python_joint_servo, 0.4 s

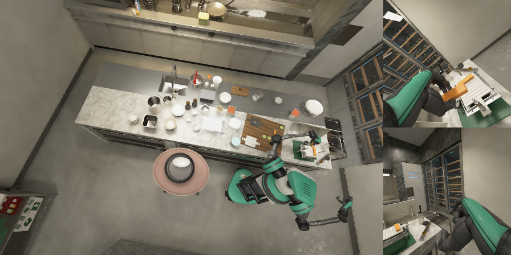R joints -3 40 38 122 82 -58 21, 458 -355 320, 51 66 -55, 84 -25 48, 27, tips 17 18 107, 16 76 108, 6 44 74, -10 40 66, -22 39 60. L joints 75 39 -48 79 77 -71 -10, 620 165 287, 14 -12 -98, -75 63 -18, 20, tips 15 -29 124, 23 -63 125, 6 -64 125, -10 -42 56, -22 -42 51. Torso joints 372. Base. Camera -873 415 1925, 22 30 -93, 88 -48 5
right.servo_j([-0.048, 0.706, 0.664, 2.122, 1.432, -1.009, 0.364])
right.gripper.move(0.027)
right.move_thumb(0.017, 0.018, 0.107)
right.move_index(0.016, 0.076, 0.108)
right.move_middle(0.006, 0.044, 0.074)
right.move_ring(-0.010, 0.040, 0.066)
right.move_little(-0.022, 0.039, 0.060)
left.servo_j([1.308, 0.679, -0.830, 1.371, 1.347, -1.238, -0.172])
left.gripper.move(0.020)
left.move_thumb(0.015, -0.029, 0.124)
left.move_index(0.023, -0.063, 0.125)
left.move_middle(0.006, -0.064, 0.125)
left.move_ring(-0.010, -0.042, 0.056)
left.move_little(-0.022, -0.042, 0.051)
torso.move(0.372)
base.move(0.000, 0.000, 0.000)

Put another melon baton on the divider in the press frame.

right.servo_j([-0.048, 0.706, 0.665, 2.123, 1.432, -1.009, 0.364])
right.move_thumb(0.017, 0.017, 0.106)
right.move_middle(0.006, 0.044, 0.073)
right.move_little(-0.021, 0.039, 0.060)
left.servo_j([1.363, 0.458, -0.902, 1.194, 1.214, -1.162, -0.106])
left.gripper.move(0.005)
left.move_thumb(0.017, -0.040, 0.121)
left.move_index(0.023, -0.058, 0.123)
left.move_middle(0.006, -0.059, 0.123)
left.move_ring(-0.011, -0.043, 0.056)
left.move_little(-0.021, -0.041, 0.051)
